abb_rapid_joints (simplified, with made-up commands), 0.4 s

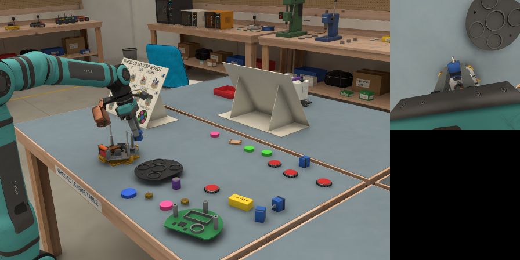R joints -29 -6 112 -16 69 -106, 567 212 112, 20 -18 -96, -65 -76 0, 25. Base. Camera -100 -1189 670, 52 78 -34, 82 -56 -4
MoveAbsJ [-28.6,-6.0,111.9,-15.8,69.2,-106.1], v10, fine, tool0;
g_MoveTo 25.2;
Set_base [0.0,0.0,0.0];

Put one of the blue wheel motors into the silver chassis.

MoveAbsJ [-32.4,-6.0,114.4,-15.7,67.7,-101.7], v150, fine, tool0;
g_MoveTo 0.5;
Set_base [0.0,0.1,0.0];
